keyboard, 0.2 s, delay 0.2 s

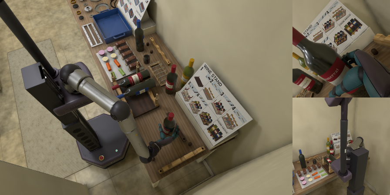R 120 1140 423, 15 15 98, 99 -1 -15, 95, tips 15 -8 124, 21 102 125, 4 102 126, -13 102 122, -28 101 104. Base. Camera 1255, -2 87 49, 100 2 0

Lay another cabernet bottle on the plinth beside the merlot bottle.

> x8 thumb 0 5 0 index 0 -3 0 middle 0 -4 0 ring 0 -4 0 little 0 -4 2
